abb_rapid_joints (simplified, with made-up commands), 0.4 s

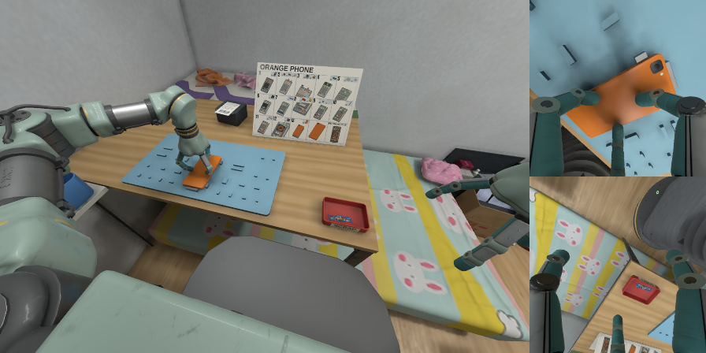R joints 113 67 -86 130 -113 130 109, 334 -308 198, 0 0 -100, 0 100 0, 142, tips 0 -82 147, 71 41 147, -71 41 147. L joints 92 60 -96 101 -122 103 9, 480 360 38, 0 0 -100, 100 1 0, 56, tips 0 35 136, 31 -18 138, -31 -18 138. Torso joints 248. Base. Camera 101 20 501, 64 17 -75, 26 -97 0
T_ROB_R: MoveAbsJ [112.5,67.0,-85.6,130.0,-113.4,129.6,109.5], v10, fine, tool0;
T_ROB_R: g_MoveTo 142.1;
T_ROB_R: Set_thumb [0.0,-81.8,146.7];
T_ROB_R: Set_index [70.7,40.8,146.7];
T_ROB_R: Set_middle [-70.7,40.8,146.7];
T_ROB_L: MoveAbsJ [92.0,60.2,-96.0,101.3,-122.4,103.4,9.3], v10, fine, tool0;
T_ROB_L: g_MoveTo 55.5;
T_ROB_L: Set_thumb [0.0,34.8,136.2];
T_ROB_L: Set_index [31.4,-18.2,137.9];
T_ROB_L: Set_middle [-31.3,-17.9,137.9];
Set_torso [248.1];
Set_base [0.0,0.0,0.0];

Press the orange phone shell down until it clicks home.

T_ROB_L: MoveAbsJ [96.2,60.7,-96.1,103.1,-121.8,107.5,6.4], v50, fine, tool0;
T_ROB_L: g_MoveTo 87.7;
T_ROB_L: Set_thumb [0.0,50.0,146.3];
T_ROB_L: Set_index [45.0,-25.5,146.2];
T_ROB_L: Set_middle [-45.8,-26.7,146.7];
